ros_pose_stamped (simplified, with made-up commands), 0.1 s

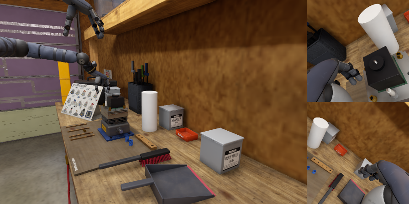R 435 73 574, 0 0 -100, 100 0 0, 96, tips 15 -12 123, 21 106 124, 4 106 125, -13 107 122, -28 104 102. L 603 462 292, 0 0 -100, -98 -22 0, 50, tips 15 -14 124, 23 -79 126, 6 -79 125, -10 -40 66, -22 -39 60. Base. Camera 290 -642 482, 52 82 -23, 85 -53 1
right_pose: {position: {x: 0.4349, y: 0.0729, z: 0.5736}, orientation: {x: 0.707, y: 0.707, z: 0.000, w: 0.000}}
right_gripper: {position: 0.0960}
right_thumb: {thumb_x: 0.0149, thumb_y: -0.0120, thumb_z: 0.1231}
right_index: {index_x: 0.0211, index_y: 0.1056, index_z: 0.1242}
right_middle: {middle_x: 0.0039, middle_y: 0.1063, middle_z: 0.1253}
right_ring: {ring_x: -0.0126, ring_y: 0.1067, ring_z: 0.1216}
right_little: {little_x: -0.0282, little_y: 0.1043, little_z: 0.1022}
left_pose: {position: {x: 0.6029, y: 0.4622, z: 0.2923}, orientation: {x: -0.780, y: 0.625, z: -0.001, w: 0.000}}
left_gripper: {position: 0.0501}
left_thumb: {thumb_x: 0.0152, thumb_y: -0.0140, thumb_z: 0.1243}
left_index: {index_x: 0.0235, index_y: -0.0792, index_z: 0.1259}
left_middle: {middle_x: 0.0062, middle_y: -0.0790, middle_z: 0.1254}
left_ring: {ring_x: -0.0099, ring_y: -0.0403, ring_z: 0.0659}
left_little: {little_x: -0.0216, little_y: -0.0388, little_z: 0.0598}
base: {forward: 0.0000, left: 0.0000, turn_left: 0.000}

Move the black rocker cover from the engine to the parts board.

right_pose: {position: {x: 0.4353, y: 0.0728, z: 0.5734}, orientation: {x: 0.707, y: 0.707, z: 0.000, w: 0.000}}
left_pose: {position: {x: 0.6435, y: 0.4368, z: 0.3011}, orientation: {x: -0.746, y: 0.665, z: -0.001, w: 0.000}}
left_gripper: {position: 0.0505}
left_thumb: {thumb_x: 0.0145, thumb_y: -0.0141, thumb_z: 0.1244}
left_index: {index_x: 0.0234, index_y: -0.0792, index_z: 0.1259}
left_middle: {middle_x: 0.0062, middle_y: -0.0791, middle_z: 0.1253}
left_ring: {ring_x: -0.0099, ring_y: -0.0405, ring_z: 0.0654}
left_little: {little_x: -0.0216, little_y: -0.0387, little_z: 0.0598}
